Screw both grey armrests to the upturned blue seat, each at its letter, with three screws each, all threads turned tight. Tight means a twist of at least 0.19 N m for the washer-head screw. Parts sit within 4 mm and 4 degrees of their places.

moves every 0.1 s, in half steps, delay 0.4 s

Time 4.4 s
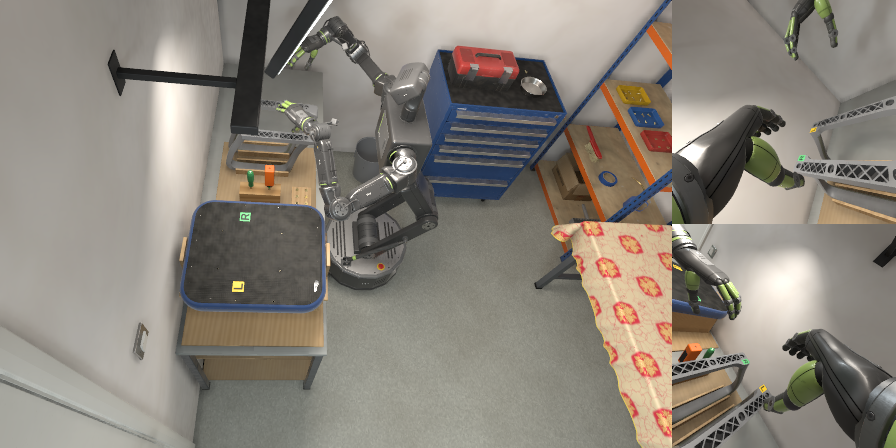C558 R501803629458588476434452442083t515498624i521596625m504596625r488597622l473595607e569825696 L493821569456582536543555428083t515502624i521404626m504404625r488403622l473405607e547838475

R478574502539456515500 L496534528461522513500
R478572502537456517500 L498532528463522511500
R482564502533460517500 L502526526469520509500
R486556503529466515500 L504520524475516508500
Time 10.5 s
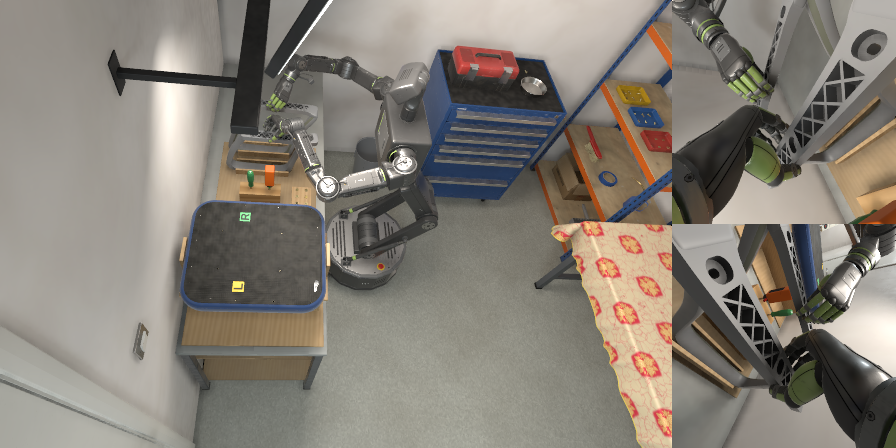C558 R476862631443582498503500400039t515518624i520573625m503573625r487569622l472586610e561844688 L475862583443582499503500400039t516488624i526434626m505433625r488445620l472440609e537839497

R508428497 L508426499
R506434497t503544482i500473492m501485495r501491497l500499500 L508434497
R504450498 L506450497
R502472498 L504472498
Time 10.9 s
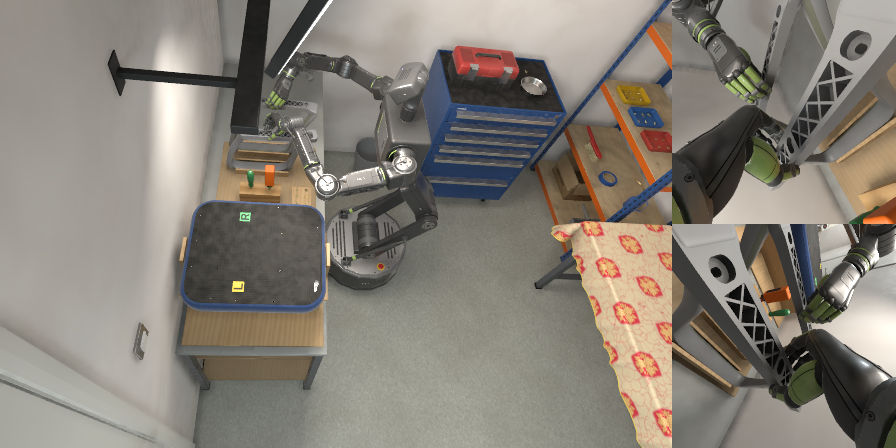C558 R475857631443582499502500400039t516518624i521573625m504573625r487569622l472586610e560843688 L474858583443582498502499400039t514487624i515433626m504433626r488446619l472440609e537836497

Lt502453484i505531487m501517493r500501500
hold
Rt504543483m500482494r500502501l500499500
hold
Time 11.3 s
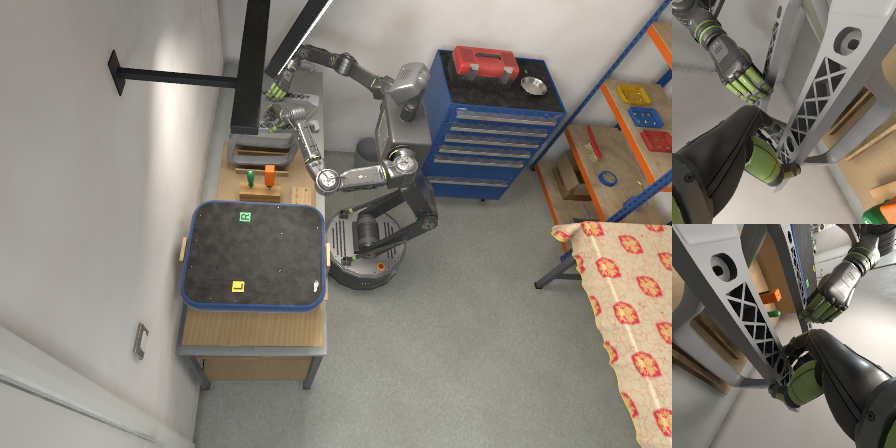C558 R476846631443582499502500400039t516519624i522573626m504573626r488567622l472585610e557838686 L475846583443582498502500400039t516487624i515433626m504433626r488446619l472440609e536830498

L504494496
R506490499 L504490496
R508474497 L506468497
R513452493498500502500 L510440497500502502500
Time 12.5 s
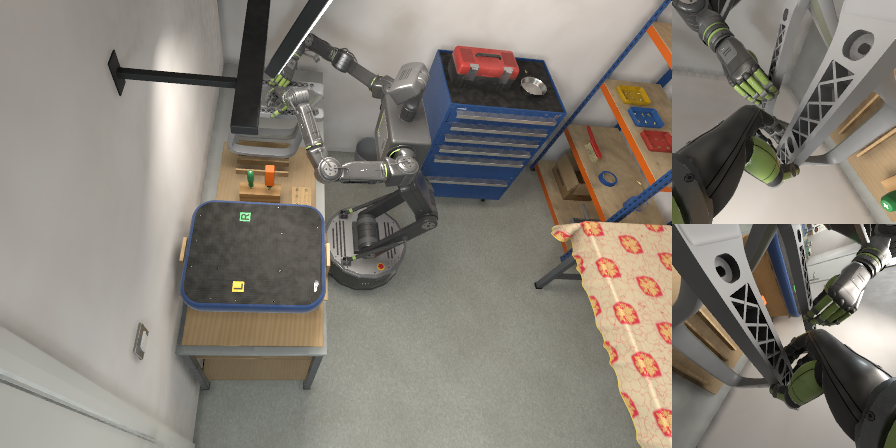C558 R479826628442582498502499400040t515519624i521574626m504574626r488562620l472583610e554831684 L477822583443582498501498400039t514487624i519433626m504432626r488447619l472440609e535817502

R526412460496502502500 L518432415
R526418452498502502500 L517456399500500500500
R527426444498502502500 L514476393
R528434438498504502500 L514488391
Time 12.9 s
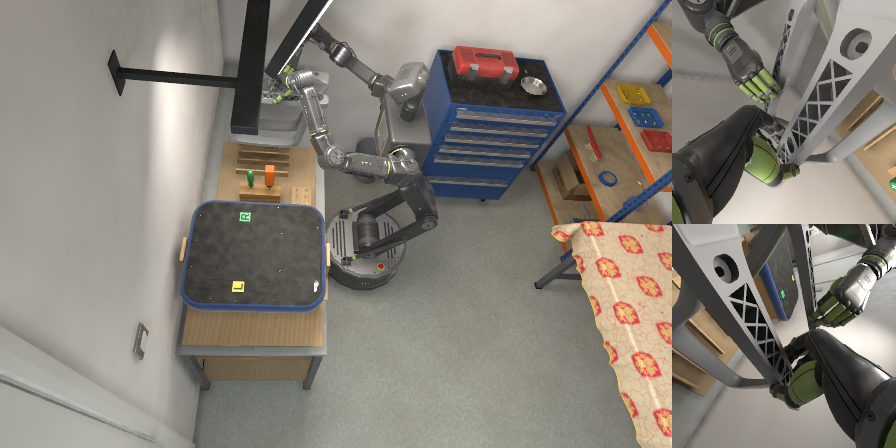C558 R483808625442581496502497400040t515519624i521574626m504574626r488562620l472583610e550821681 L479800578443582497499496400039t514487624i519433626m504432626r488447619l472440609e538802506

R528442432498504502500 L514494393e522512432
R529448426498504502500 L514496393
R529458420498504502500 L516494393
R530466414498504502500 L516496391
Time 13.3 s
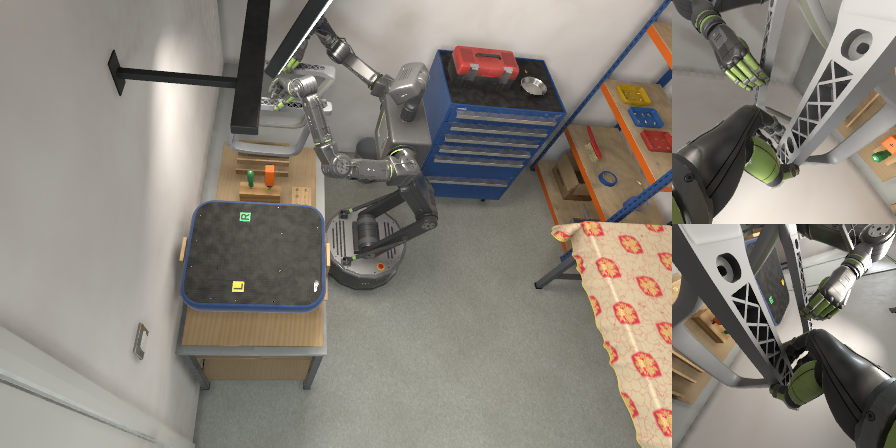C558 R488792615442581496501495400040t515519624i521574626m504574626r488562620l472583610e546811673 L482792557443582497499496400039t514487624i519433626m504432626r488447619l472440609e541799495

R528474412498504502500e488466451 L514498391
R526476412498504502500e490468449 L514504393
R526480414498504502500e491470447 L513520401
R528480416498504502500 L512540411
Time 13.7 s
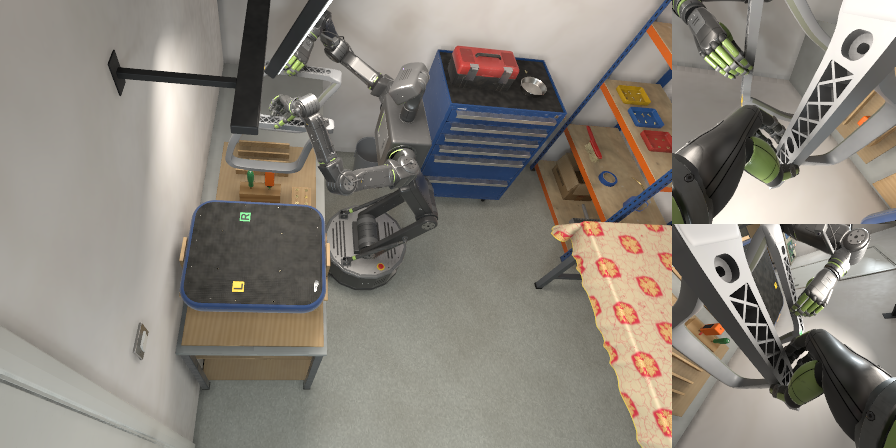C558 R493783599441581498497495400040t515519624i521574626m504574626r488562620l472583610e542802664 L484792534443582497499496400039t514487624i519433626m504432626r488447619l472440609e546803480

R528480416498504502500 L512566433
R525480418498504502500 L510584453
R523482426498504502500 L508594477e538562457
R522482438 L509600491e538558461
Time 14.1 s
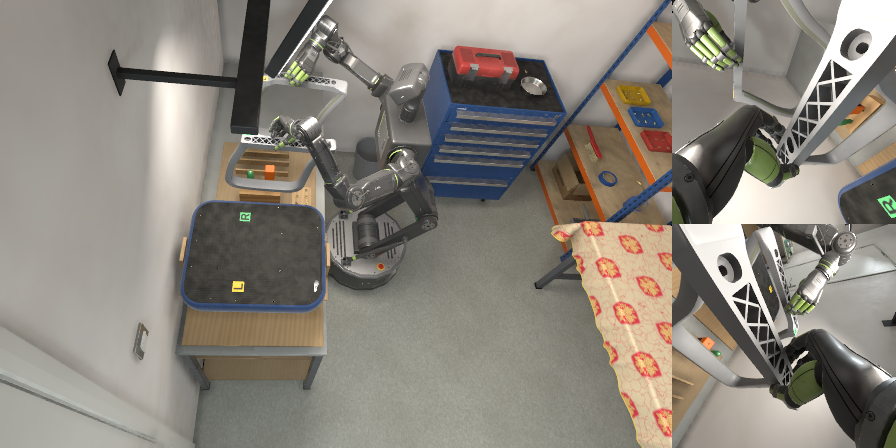C558 R497779580441581499494495400040t515519624i521574626m504574626r488562620l472583610e540795653 L486796511443582497499496400039t514487624i519433626m504432626r488447619l472440609e553808469

R518486453498502500500 L508600497e537556469
R515486469498502502500 L508600499e534552475
R509494485 L508600499e534548479
L506588499e536540481
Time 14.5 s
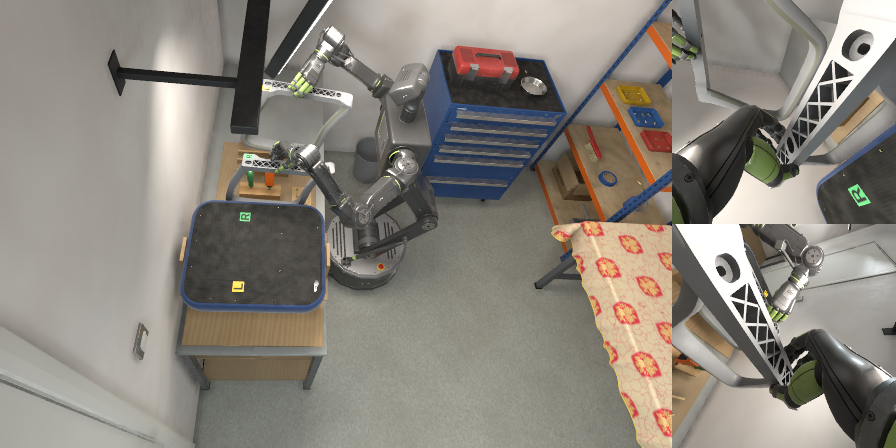C558 R501776562441581501491495401040t515519624i521574626m504574626r488562620l472583610e540788640 L487816501443582497499495400039t513487624i519433626m504432626r488447619l472440609e561820458

L504580498e529534487
L504574498e527528488
L504560498
L504542498
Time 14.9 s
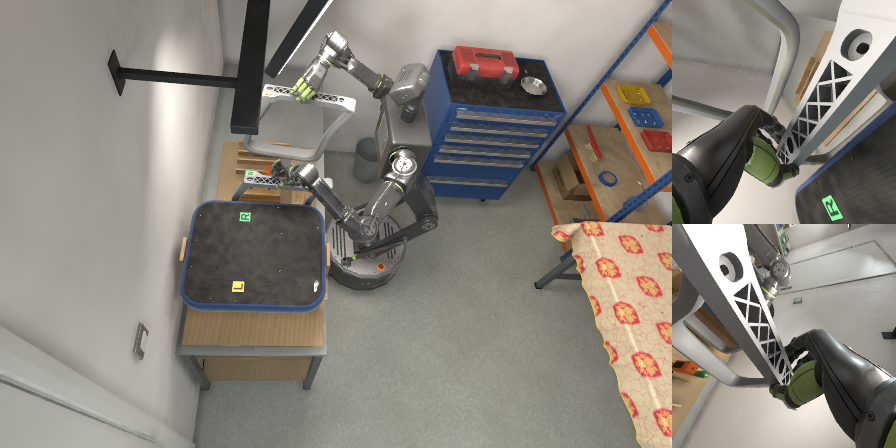C558 R503775555441581502490495401040t515519624i521574626m504574626r488562620l472583610e541785633 L488839500443582496499495400039t513487624i519433626m504432626r488447619l472440609e569832452

L504520500
hold
hold
hold
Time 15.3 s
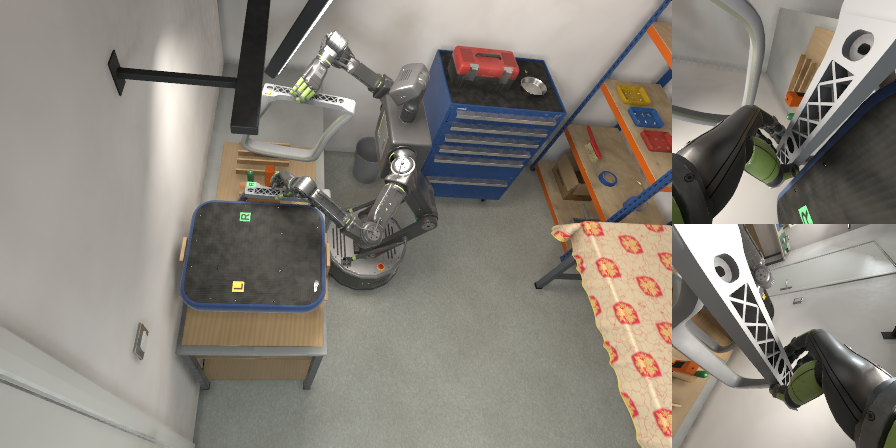C558 R503775555441581501490495401040t515519624i521574626m504574626r488562620l472583610e540785633 L489854499443582496499495400039t513487624i519433626m504432626r488447619l472440609e576838449

hold
R506494505 L503494506
R505494508 L505492508
hold
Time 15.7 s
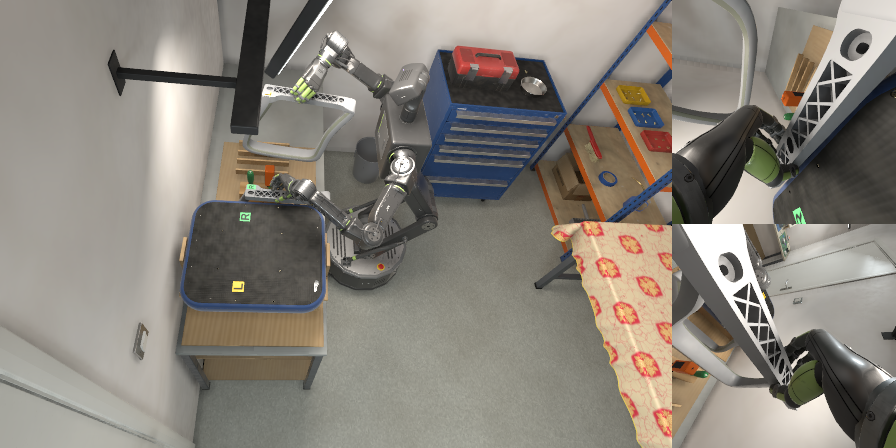C558 R503775555441581501490495401040t515519624i521574626m504574626r488562620l472583610e540785633 L489857499443582496499495400039t513487624i519433626m504432626r488447619l472440609e577839448

hold
hold
Rt506543484m500482493l500499500
hold
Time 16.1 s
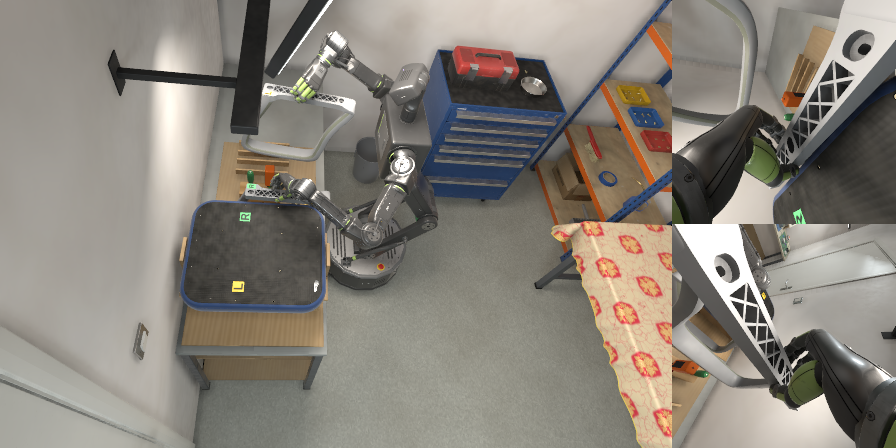C558 R503775556441580501490495401040t515519624i521574626m504574626r488562620l472583610e540785634 L489856500443582496499495400039t513487624i519433626m504432626r488447619l472440609e576839449

hold
Lt505454485m500519492
hold
Rt503543483
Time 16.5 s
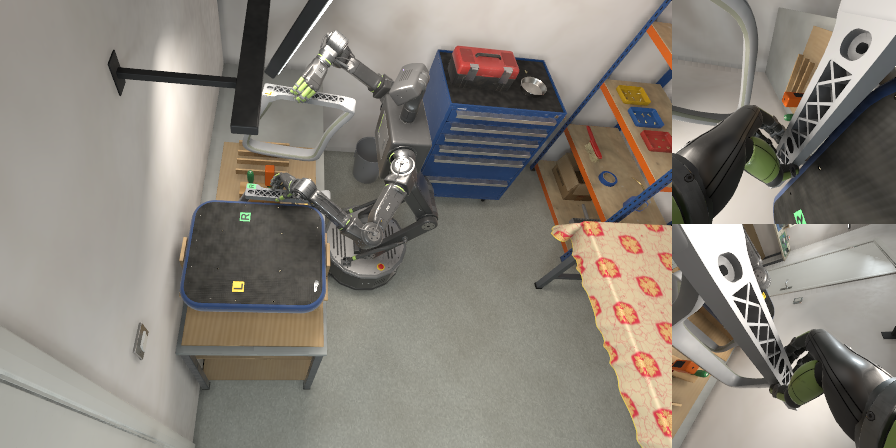C558 R503775556441581501490495401040t515519624i521574626m504574626r488562620l472583610e540785634 L489856500443582496499495400039t513487624i519433626m504432626r488447619l472440609e576839449

hold
hold
L495498488502498500500
L488502473504498500500
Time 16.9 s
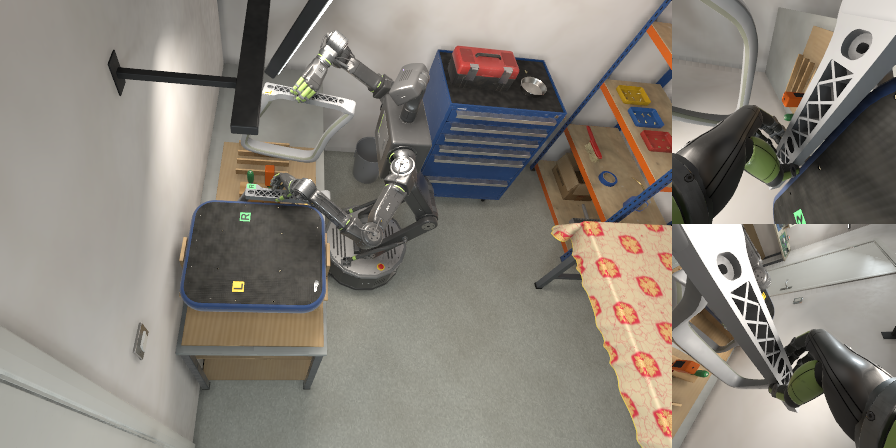C558 R503775556441581501490495401039t517519624i520574626m504574626r488562620l472582610e540785634 L489856500443582496499495400039t514487624i519433626m503433626r488447619l472440609e576839449

L485506467506496503500
L485506469504496502500
L490508475504496502500
L495510486t502453485
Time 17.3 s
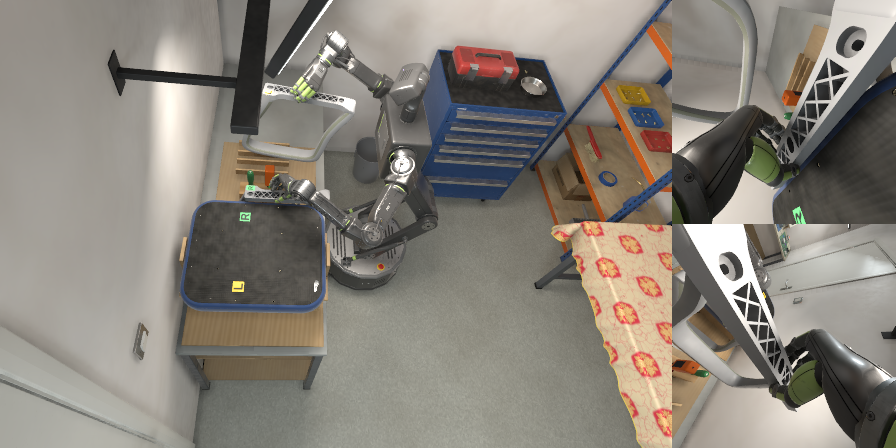C558 R503775556441581501490495401039t516519624i520574626m504574626r488562620l472582610e540785634 L488857498443582497500496400039t515487624i519433626m503433626r488447619l472440609e576839449

L500510496
L502506500
Rt503543484
L504500502
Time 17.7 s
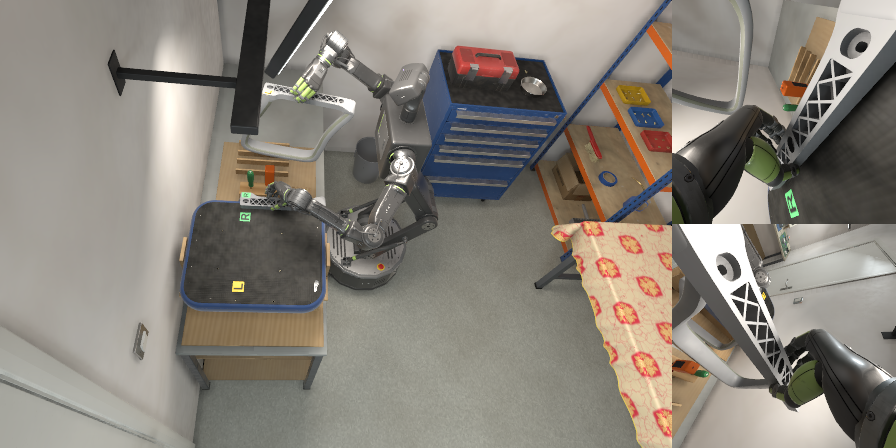C558 R503775556441581502490495401039t516519624i520574626m504574626r488562620l472582610e540785634 L484860491442582498503499400039t515487624i519433626m503433626r488447619l472440609e577841448

R504496502
hold
hold
hold
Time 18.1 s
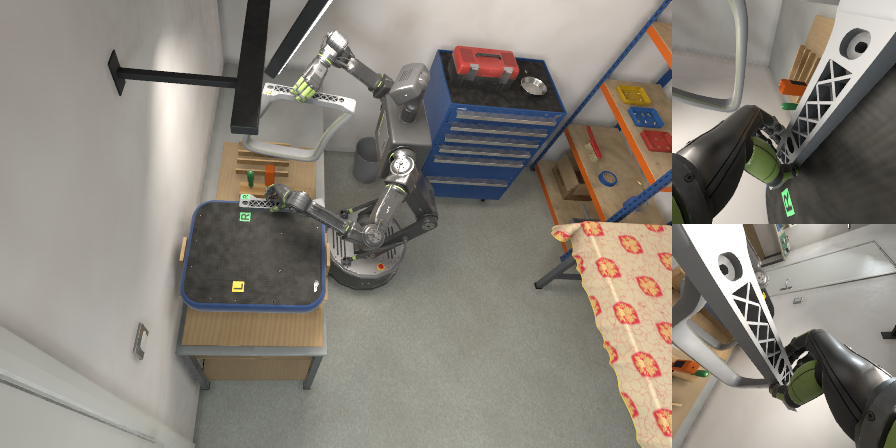C558 R503775556441580501490495401039t516519624i520574626m504574626r488562620l472582610e540785634 L484861491442581498503499400039t514487624i519433626m502433626r488447619l472440609e578841448

L504494502
hold
hold
hold
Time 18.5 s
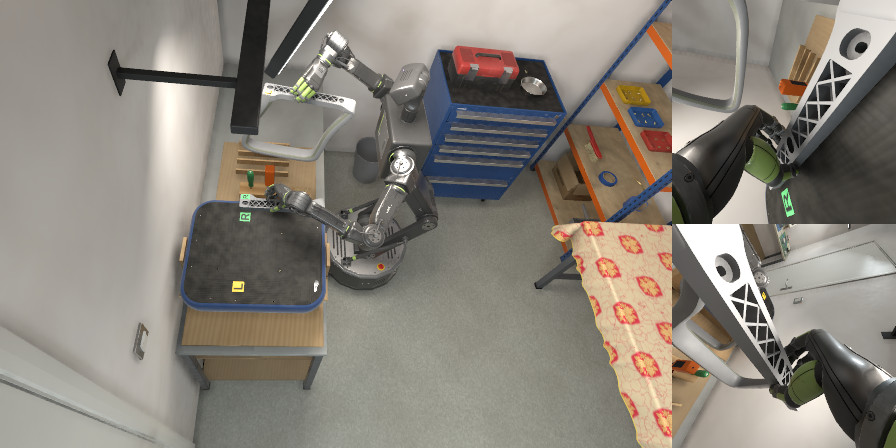C558 R503775556441580501490495401039t515519624i520573626m504574626r488562620l472582610e540786634 L484862491442581498503499400039t514487624i519433626m502433626r488447619l472440609e578841448

L504494502
Lt502453485
hold
hold
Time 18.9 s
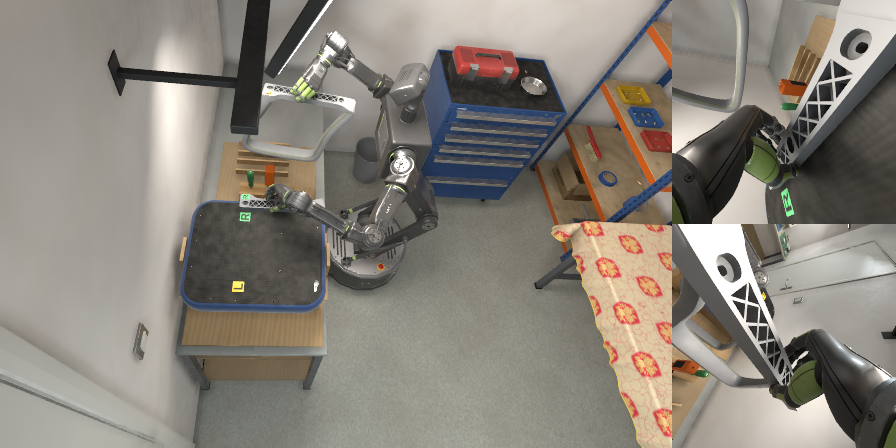C558 R503775556441581501490495401039t515519624i520573626m504574626r488562620l472582610e540786634 L484861491442581498503499400039t514487624i519433626m502433626r488447619l472440609e578841448

L502496502t501466492i501523492m501513495
Lt500490500i501507499m500504499
Lt500501500i500499500m500499500r500499500l500499500
Lt500503500i499496500m500497500r500496500l500496500
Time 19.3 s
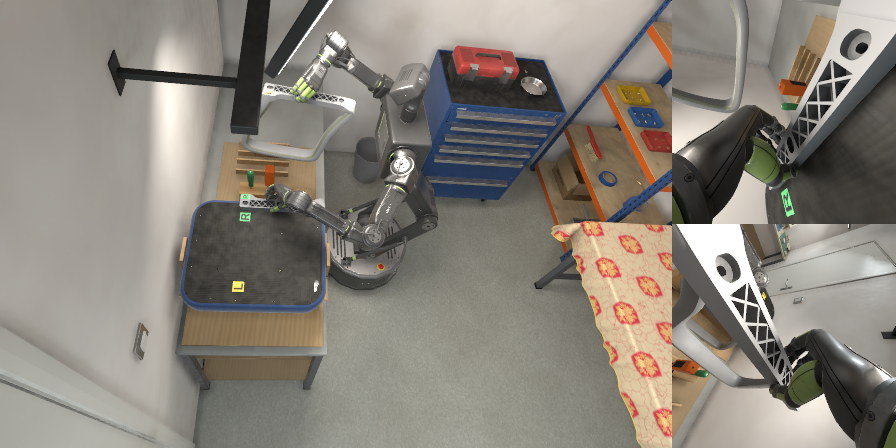C558 R503775556441581501490495401039t515519624i520573626m504574626r488562620l472582610e540785634 L484861491442581498503499400039t514487624i519433626m502433626r488447619l472440609e578841448

L504498502t500503499i499493499m500493499r500493500l500493500
Lt501509499i500482499m501483499r500476502l500477500
Lt501505499i501486499m501486499l500482500
Lt501499500i502492499m501492499l500486499
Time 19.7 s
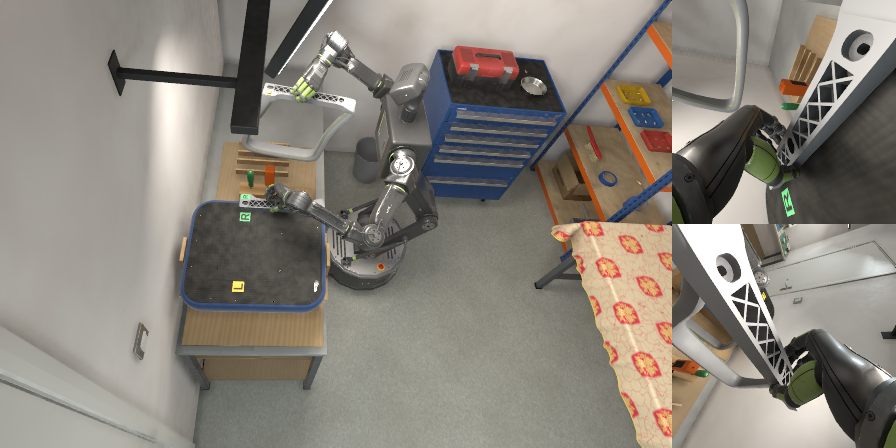C558 R503775556441580501490495401039t515519624i520573626m504574626r488562620l472582610e540785634 L484861491442581498503499400043t514490625i520432626m502431626r488447619l472440609e578841448

L506494503t500502501i501493500m501492500r499484501l501487498
L518480504t500502501r499486500l501489499
L530462503i500495500
L542444504
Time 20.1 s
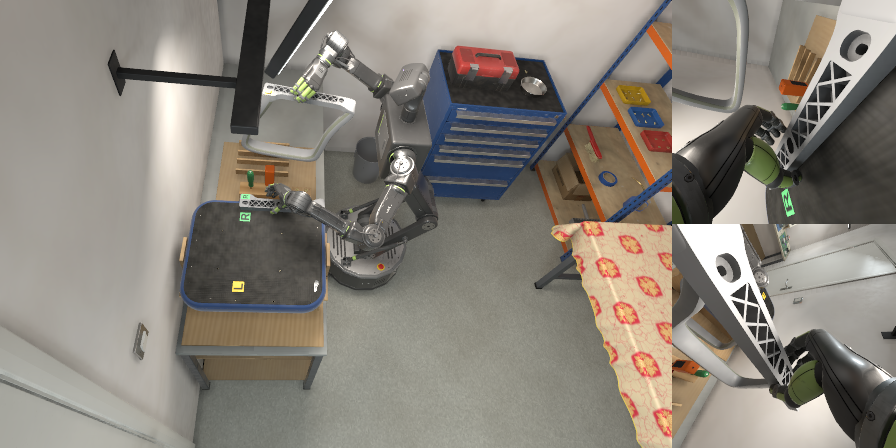C558 R503775556441581501490495401039t515519624i520573626m504574626r488562620l472582610e540785634 L484861491442581498503499400065t515496624i520416625m503416625r488425621l472419610e578841448

L550432504i501499500r500498500
Rt503542484m501482493 L554426505r500499500
L552428505
L544440504
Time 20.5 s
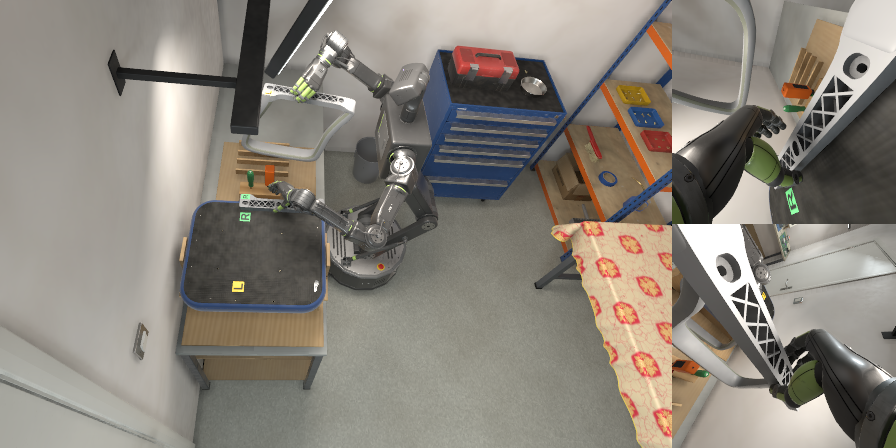C558 R503775556441581501490495401039t515519624i520573626m504574626r488562620l472582610e540786634 L488856491442581498503499400073t515497625i520410625m504410625r487410622l473408608e580840447

L532458503
L518478504
hold
hold
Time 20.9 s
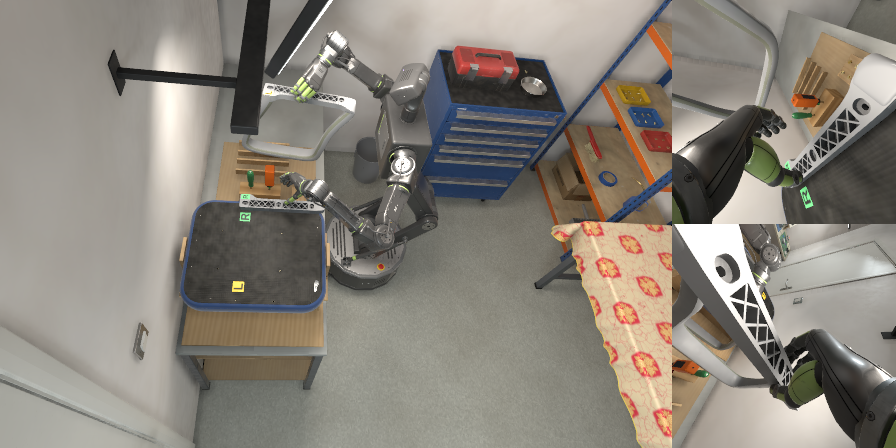C558 R504775556441580501490495401040t514519624i520573626m504574626r488562620l472582610e540786634 L499841491442581498503499400073t515497625i521409625m504409625r487409622l473408608e585835444

hold
hold
hold
B500503500
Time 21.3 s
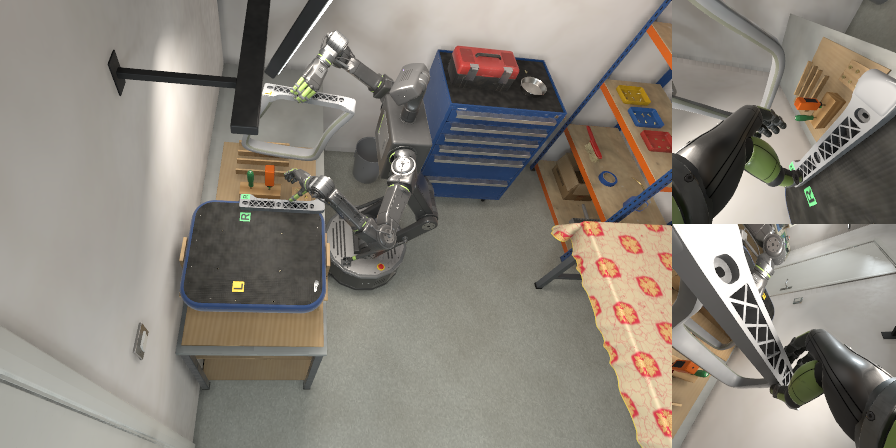C558 R503775556441581501490495401040t514519624i520573626m504574626r488562620l472582610e540786634 L501838491442581498503499400073t515497625i521409625m504409625r487409622l473408608e586833443

B501507501
B502513501
B502518502
B502523502
B503527503
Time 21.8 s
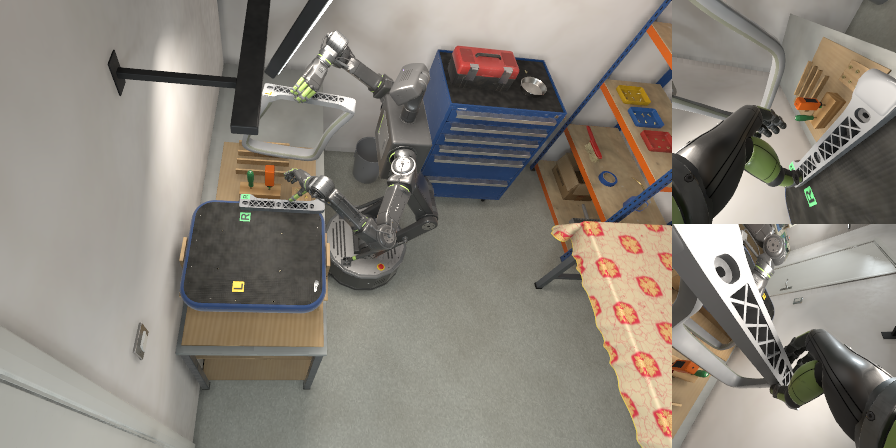C558 R503775556441581501490494401040t514519624i520573626m504574626r488562620l472582610e540786633 L501838491442581498503499400073t515497625i521409625m504409625r487409622l473408608e586833443

B504531503
B504535504
B504540504
B504543504
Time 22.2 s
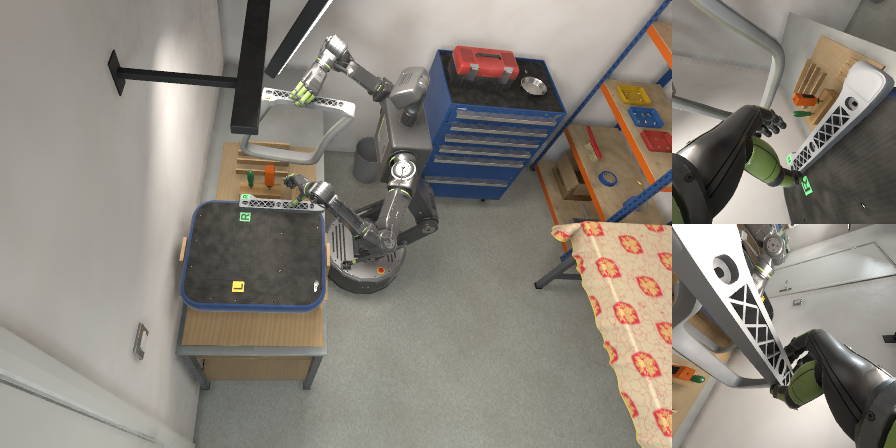C558 R503775549441581501491494401040t514519624i520573626m504574626r488562620l472582610e540785626 L501838484442581497503499400073t515497625i521409625m504409625r487409622l473408608e586833436

B505547505
B506550505
B506553505
Rt505542484m500481492 B506555505
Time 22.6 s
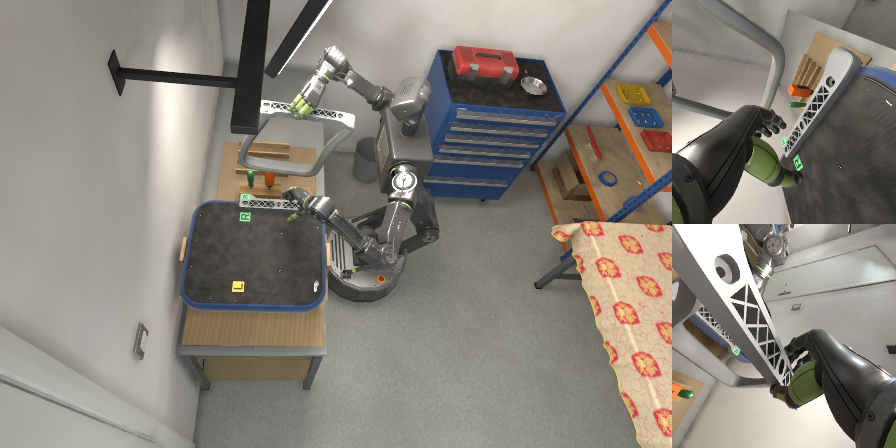C558 R502775532441581500492494400040t514519624i520573626m504574626r488562620l472582610e538785610 L501838468442581497504499400073t515497625i521409625m504409625r487409622l473408608e587833420

B506558506
B506559506
B506560506
B506561507
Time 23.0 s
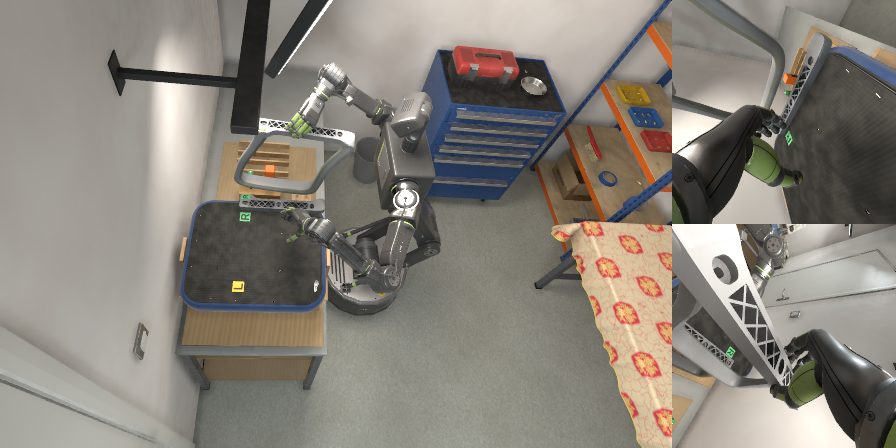C558 R501775509441580500493495400039t514519624i520573626m504574626r488562620l472582610e536785587 L501838444442581496506499400073t515497625i521409625m504409625r487409622l473408608e587833399

B507562507
B507563506
B507562506
B506561506
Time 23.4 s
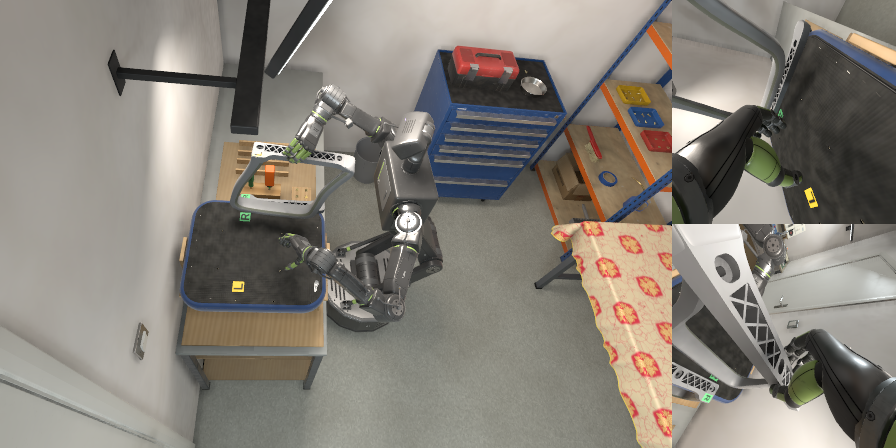C558 R501775481441581499495495400039t515519624i520573626m504574626r488562620l472582610e534785561 L502838417442581495507499400073t515497625i521409625m504409625r487409622l473408608e589833373

B506560506
B506558506
B506556506
B506554506
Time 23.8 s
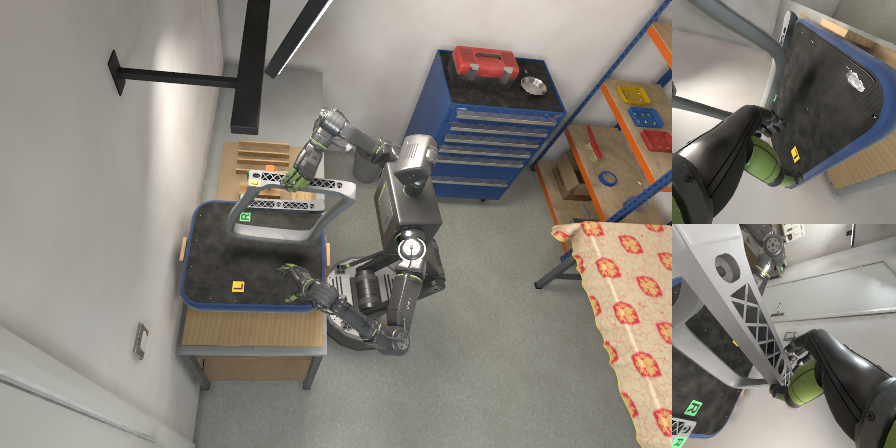C558 R501775452441581498497495400039t515519624i520573626m504574626r488562620l472582610e532786532 L503838387442581494509499400073t515497625i521409625m504409625r487409622l473408608e591833345

B506552505
B506549505
B505546504
B504542504
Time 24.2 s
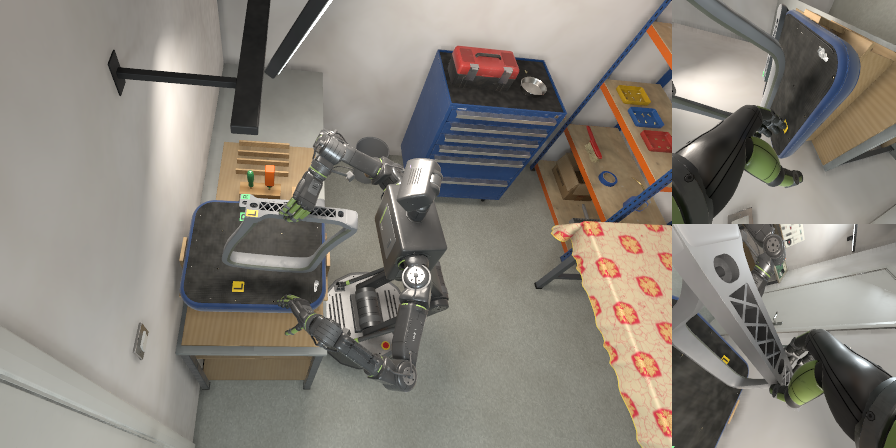C558 R501775425441580496499495400039t515519624i520573626m504574626r488562620l472582610e532786506 L505838360442581493511499401073t515497625i521409625m504409625r487409622l473408608e593833320

B504538504
L504496504498500500500 B504534504
L502496504 B503529503
B503525502
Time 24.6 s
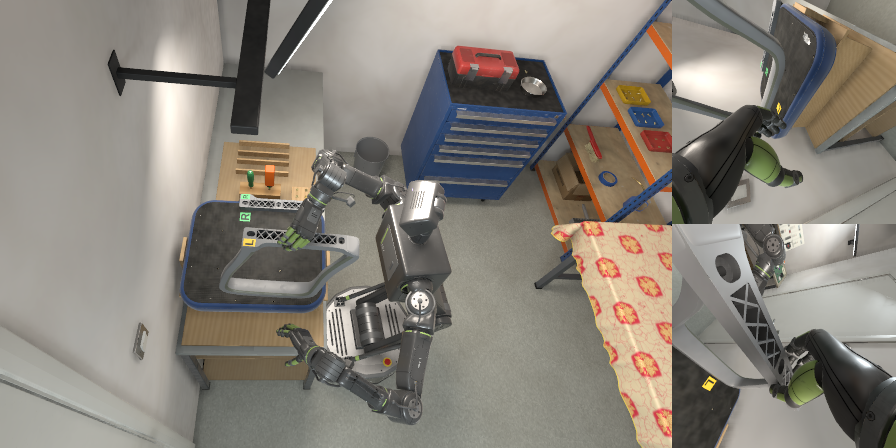C558 R502775401441581496500495400039t515519624i520573626m504574626r488562620l472582610e531786483 L506838337442581492513499401073t515497625i521409625m504409625r487409622l473408608e595833298

B502520502
B502516502
B501511501
B501506500
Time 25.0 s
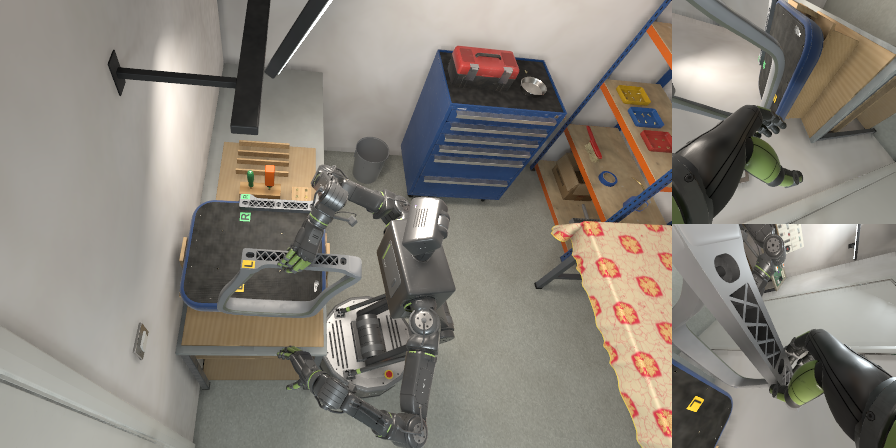C558 R503775385441580495501495400039t515519624i520573626m504574626r488562620l472582610e531786467 L508838321443581491514499401073t515497625i521409626m504409625r487409622l473408608e597833283

hold
hold
hold
hold
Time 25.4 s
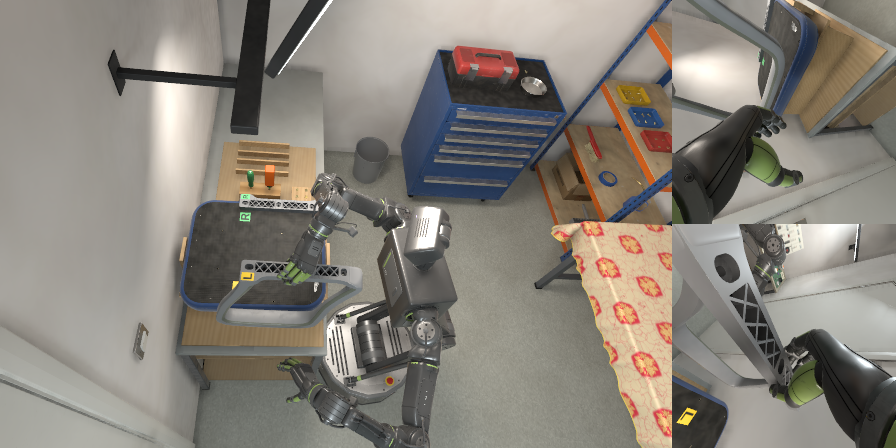C558 R503775377441581495502495400039t515519624i520573626m504574626r488562620l472582610e531786459 L509838313443581491514499401073t515497625i521409626m504409625r487409622l473408608e598833275

hold
R496518500
R488544501500498502500
R478570504502496500500
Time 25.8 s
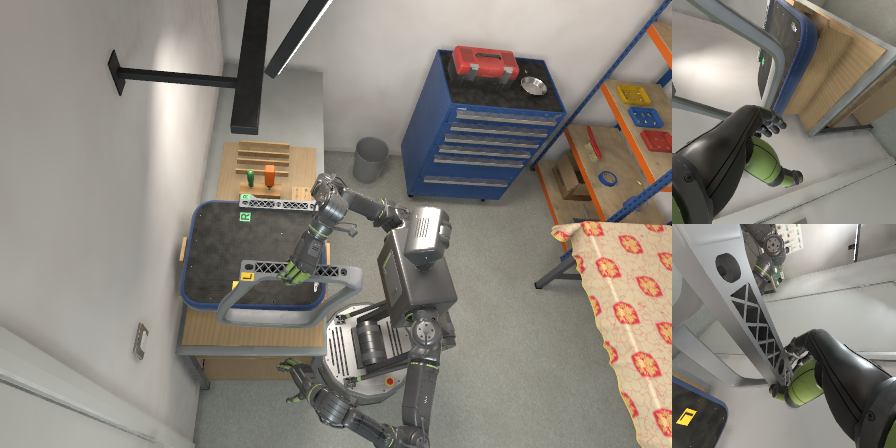C558 R503775378441581494502494400039t515519624i520573626m504574626r488562620l472582610e531786459 L508838313443581491514499401073t515497625i521409626m504409625r487409622l473408608e598833275

R476582504502496500500
R476590502502496502500
R480592500502496502500
R486594501502498502500
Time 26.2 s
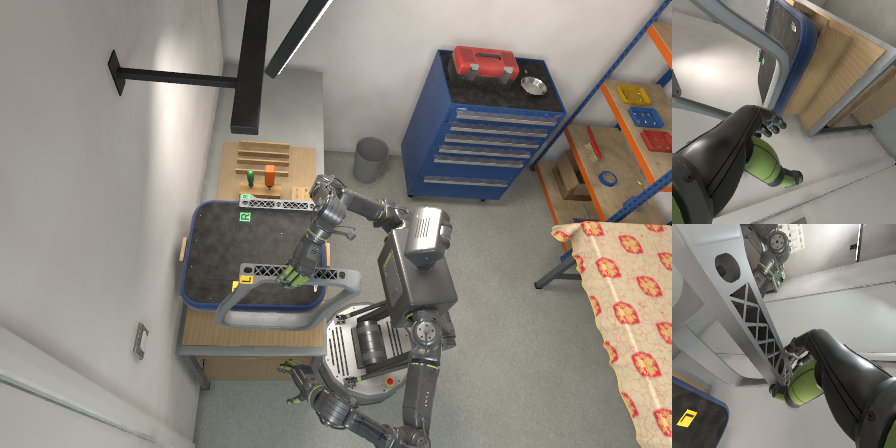C558 R502780377441580495502495400039t515519624i520573626m504574626r488562620l472582610e529789460 L509838312443581491514499401073t515497625i521409625m504409625r487409622l473408608e598833275

R490594503e486558521
R495596506500498500500e490558525
R499596508e492560523
R501596508e496558526
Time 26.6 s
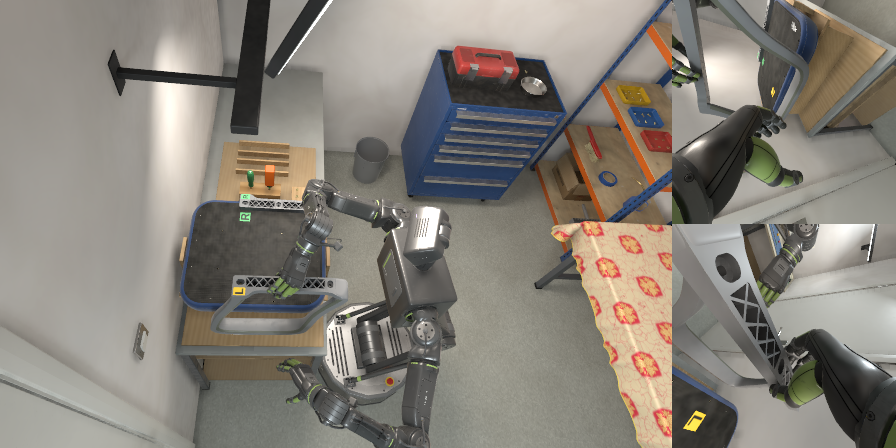C558 R496800377440580495505498400039t515519624i520573626m504574626r488562620l472582610e524802464 L508838313443581491514499401073t515497625i521409626m504409625r487409622l473408608e598833275

R501594506
R503590506
R503582506
R503576506
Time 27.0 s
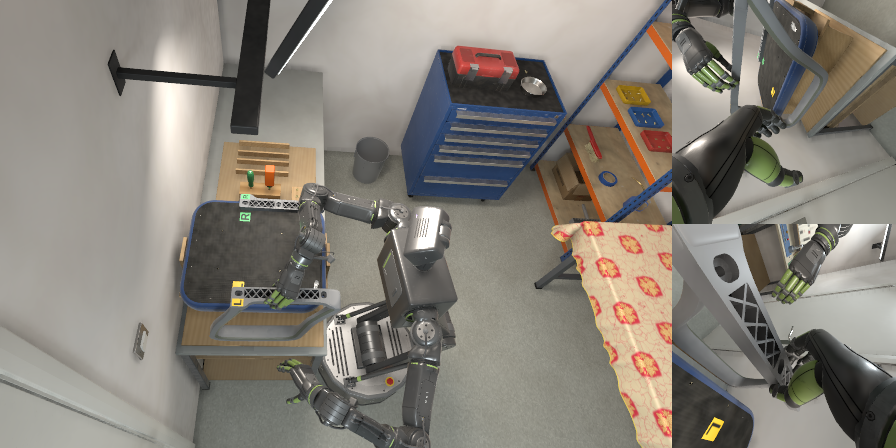C558 R494822377440580496506499400039t515519624i520573626m504574626r488562620l472582610e521815470 L509838313443581491514499401073t515497625i521409626m504409625r487409622l473408608e598833275

R503568508t503542485
R503554506
R504540504
R504520504
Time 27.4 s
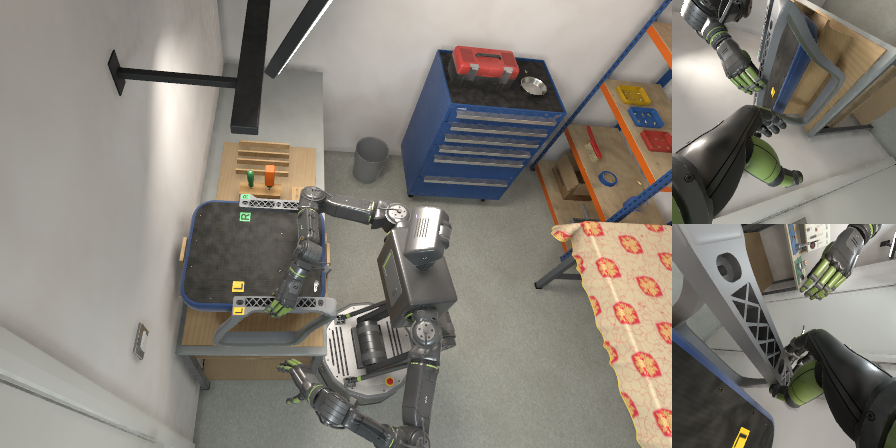C558 R494842378441580496506499400039t515519624i520573626m504574626r488562620l472582610e522827474 L509838313443581491514499401073t515497625i521409626m504409625r487409622l473408608e598833275

hold
hold
hold
hold
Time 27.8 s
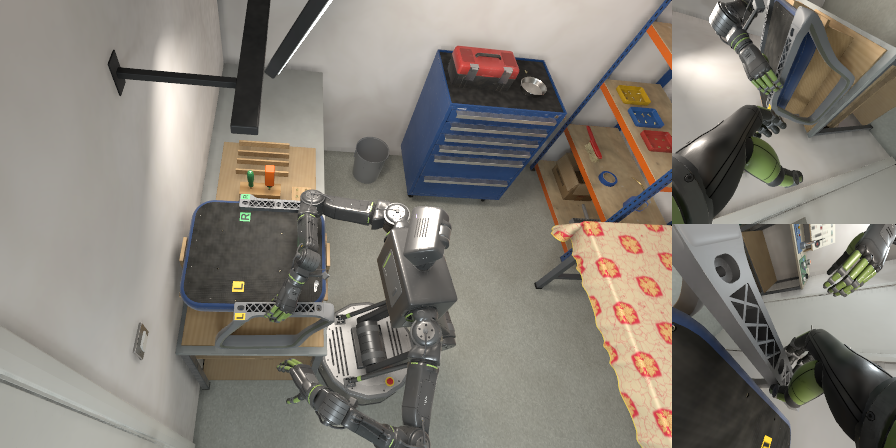C558 R494856379441580496506499400040t515519624i520573626m504573626r488562620l472582610e523835477 L509838313443581491514499401073t515497625i521409626m504409625r487409622l473408608e598833275

R502494502
R500492500
hold
hold
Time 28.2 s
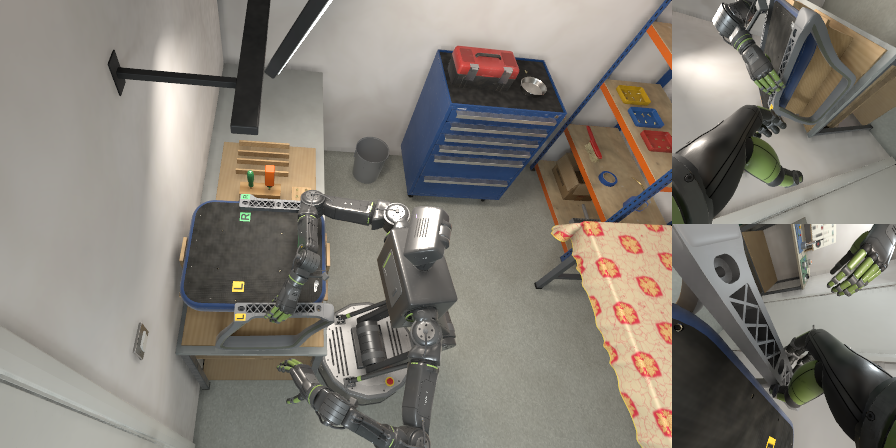C558 R494857379441580496506499400040t515519624i520573626m504573626r488562620l472582610e523836477 L509838313443581491514499401073t515497625i521409625m504409625r487409622l473408608e598833275

hold
hold
hold
hold
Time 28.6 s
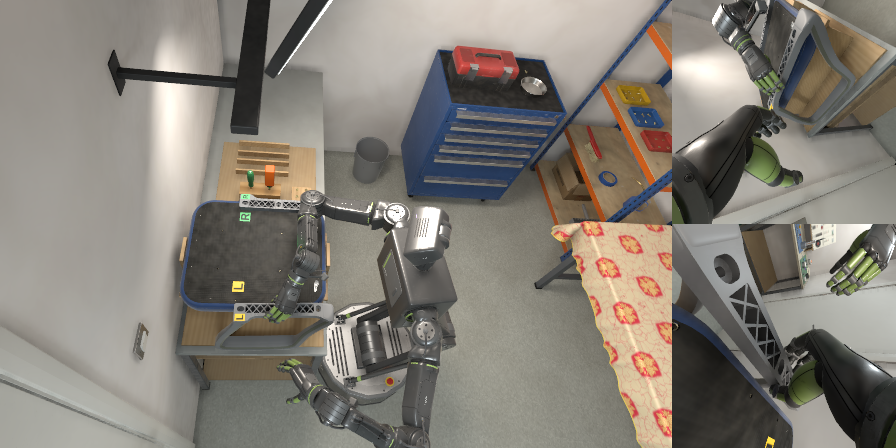C558 R493856379441580496506499400040t515519624i520573626m504573626r488562620l472582610e523836477 L509838313443581491514499401073t515497625i521409626m504409625r487409622l473408608e598833275

R494498520500502502500
R487502535
R482504545500504502500
R482504543500504500500
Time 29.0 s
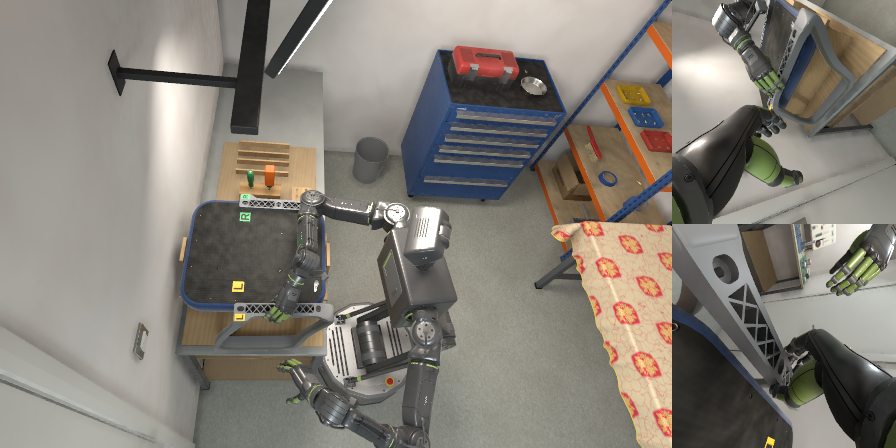C558 R493856379441580496506499400040t515519624i520573626m504573626r488562620l472582610e523836477 L509838313443581491514499401073t515497625i521409626m504409625r487409622l473408608e598833275

R485508535
R490512525500502500500
R497512514
R501510506
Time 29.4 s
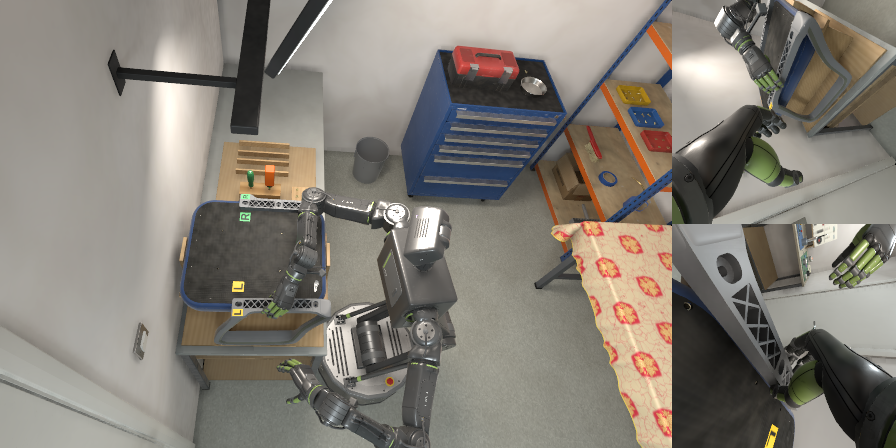C558 R491858384440580497504500400040t514519624i520573626m504573625r488562620l472582610e524836482 L509838313443581491514499401073t515497625i521409626m504409625r487409622l473408608e598833275

hold
R504498504
hold
hold
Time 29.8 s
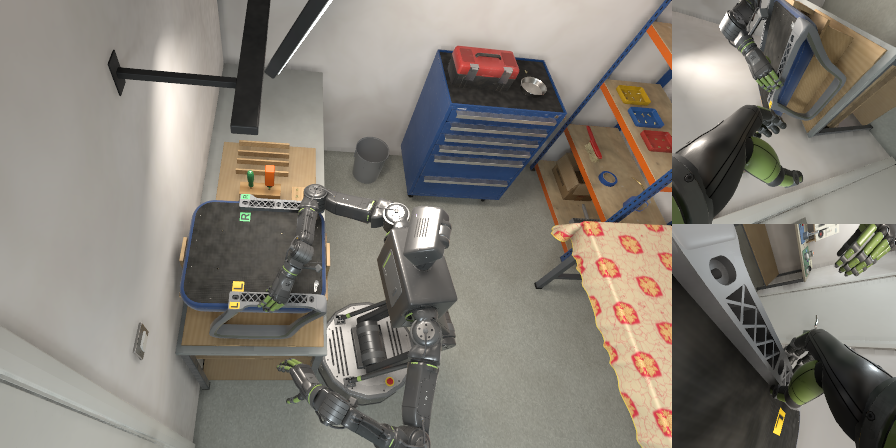C558 R488861390440580499503500400040t514518624i520573626m504573625r488562620l472582610e526838486 L509838313443581491514499401073t515497625i521409626m504409625r487409622l473408608e598833275

R502496502500502502500
R502494502
R504496502
R504498504
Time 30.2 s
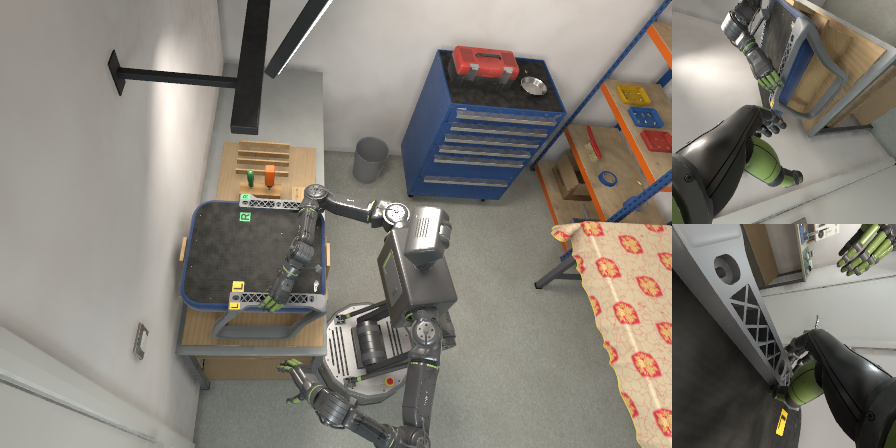C558 R488862390440580498503500400040t514518624i520573626m504573625r488562620l472582610e526839486 L509838313443581491514499401073t515497625i521409626m504409625r487409622l473408608e598833275

R504500504t504544484i500473491
hold
R502498502
hold
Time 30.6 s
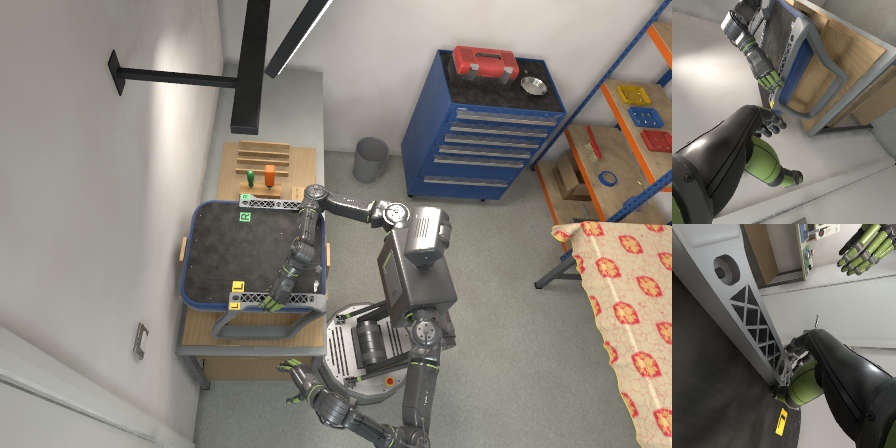C558 R488862390440580499502500400040t514518624i520573626m504573625r488562620l472582610e526839486 L509838313443581491514499401073t515497625i521409625m504409625r487409622l473408608e598833275

hold
R502494502502502502500
R504492502
R504496502
R504500504
L504496504
